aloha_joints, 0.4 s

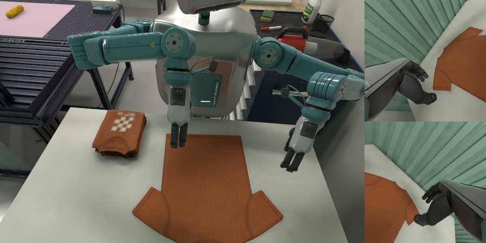R joints 116 11 -77 99 72 -95 75, 495 31 305, 0 0 -100, 98 17 0, 46, tips 15 16 124, 21 78 126, 4 77 125. L joints 29 79 3 134 75 -84 36, 424 341 212, -1 1 -100, -99 13 1, 47, tips 15 -16 124, 21 -78 126, 4 -77 125. Torso joints 242. Base. Camera 814 117 751, -62 -16 -77, -27 96 1
[0.503, 1.377, 0.058, 2.345, 1.310, -1.468, 0.636, 0.49, 0.015, -0.016, 0.124, 0.021, -0.078, 0.126, 0.004, -0.077, 0.125, 2.032, 0.195, -1.344, 1.723, 1.248, -1.664, 1.313, 0.48, 0.015, 0.016, 0.124, 0.021, 0.078, 0.126, 0.004, 0.077, 0.125, 0.242, 0.000, 0.000, 0.000]

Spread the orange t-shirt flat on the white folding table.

[0.863, 1.168, -0.296, 2.226, 1.240, -1.527, 0.482, 0.38, 0.016, -0.024, 0.123, 0.021, -0.071, 0.125, 0.004, -0.073, 0.125, 1.955, 0.352, -1.313, 1.975, 1.261, -1.589, 1.220, 0.37, 0.015, 0.024, 0.124, 0.021, 0.071, 0.125, 0.004, 0.074, 0.125, 0.242, 0.000, 0.000, 0.000]
